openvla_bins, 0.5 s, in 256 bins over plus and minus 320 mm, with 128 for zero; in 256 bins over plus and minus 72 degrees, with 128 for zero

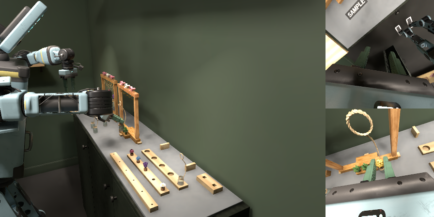R -221 63 1311, 74 43 52, 42 31 -85, 20. L -575 -123 1539, -1 96 29, -35 27 -90, 51. Base. Camera 602, 1 -95 -31

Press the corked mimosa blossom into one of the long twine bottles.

115 111 163 128 118 125 0 128 128 128 128 128 128 117 128 128 128
